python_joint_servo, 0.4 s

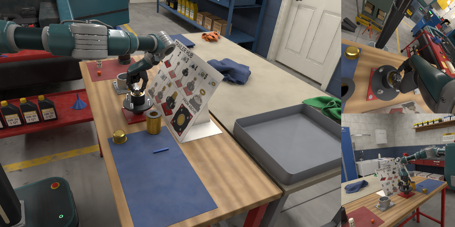R joints 90 31 -108 57 -50 97 55, 557 -171 126, -1 0 -100, -85 53 1, 12, tips 14 28 124, 15 65 125, 7 45 62, -10 43 56, -22 42 51. Torso joints 711. Base. Camera 237 -1024 633, 41 71 -57, 88 -47 4
arm.servo_j([1.569, 0.541, -1.880, 0.997, -0.869, 1.688, 0.959])
arm.gripper.move(0.012)
arm.move_thumb(0.014, 0.028, 0.124)
arm.move_index(0.015, 0.065, 0.125)
arm.move_middle(0.007, 0.045, 0.062)
arm.move_ring(-0.010, 0.043, 0.056)
arm.move_little(-0.022, 0.042, 0.051)
torso.move(0.711)
base.move(0.000, 0.000, 0.000)

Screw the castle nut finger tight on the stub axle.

arm.servo_j([1.566, 0.610, -1.857, 1.063, -0.831, 1.575, 1.120])
arm.gripper.move(0.013)
arm.move_thumb(0.014, 0.027, 0.124)
arm.move_index(0.016, 0.066, 0.125)
